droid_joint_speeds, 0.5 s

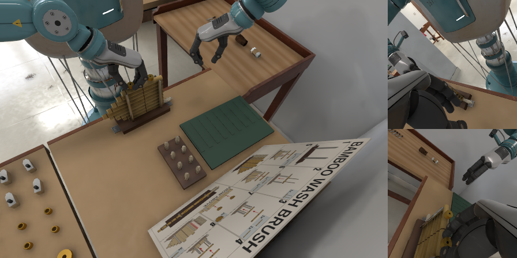R joints 92 35 -103 118 66 -44 24, 396 -21 158, 0 -1 -100, 37 93 -1, 10, tips 14 34 124, 24 59 126, 7 57 124. L joints 97 46 -103 87 129 -74 -89, 445 199 182, 0 1 -100, 50 87 0, 24, tips 15 -28 124, 24 -66 125, 6 -66 125. Torso joints 339. Base. Camera 802 -163 586, -39 39 -84, 60 80 9

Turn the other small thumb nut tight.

[-0.32, -0.44, 0.24, 0.22, -0.87, -1.60, 2.20, 1.00, 0.002, 0.002, -0.001, 0.000, 0.000, 0.000, 0.000, 0.000, 0.000, 0.00, 0.00, 0.00, 0.00, 0.00, 0.00, 0.00, 0.75, 0.000, 0.000, 0.000, 0.000, 0.000, 0.000, 0.000, 0.000, 0.000, 0.000, 0.000, 0.000, 0.000]
